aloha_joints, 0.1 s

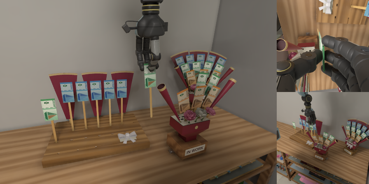R joints -16 44 -29 113 33 26 -24, 681 -98 397, 8 -10 -99, 98 -19 9, 0, tips 0 -11 175, 30 6 177, 0 9 178, -30 8 177. Torso joints 822. Base. Camera 188 232 490, 82 -47 -33, -49 -87 3
[-0.287, 0.760, -0.509, 1.968, 0.582, 0.459, -0.410, 0.00, 0.000, -0.011, 0.175, 0.030, 0.006, 0.177, 0.000, 0.009, 0.178, -0.030, 0.008, 0.177, 0.822, 0.000, 0.000, 0.000]

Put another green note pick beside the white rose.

[-0.226, 0.727, -0.522, 2.012, 0.555, 0.444, -0.473, 0.00, 0.000, 0.002, 0.169, 0.030, 0.002, 0.176, 0.000, -0.002, 0.173, -0.030, 0.004, 0.175, 0.822, 0.000, 0.000, 0.000]
